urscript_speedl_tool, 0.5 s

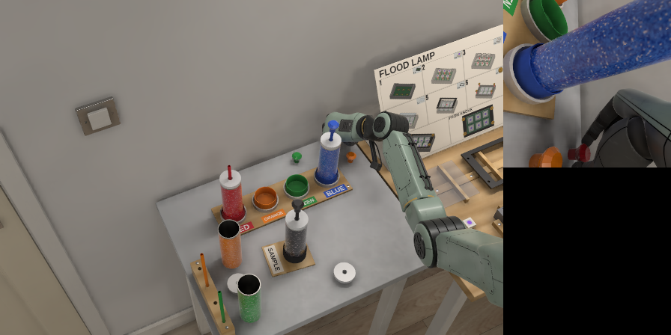R 219 1309 1120, 10 85 52, -97 -4 25, 13, tips 19 32 149, 21 77 151, 8 52 89, -13 48 80. Camera 1339, -2 79 61, 100 2 0

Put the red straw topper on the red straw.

speedl(in_tool([-0.018, 0.001, -0.029, 0.00, 0.00, 0.00]), a=5)
rq_move(255)
set_thumb([0.002, 0.013, -0.004])
set_index([0.002, -0.009, -0.004])
set_middle([0.000, 0.000, -0.009])
set_ring([0.000, 0.000, -0.011])
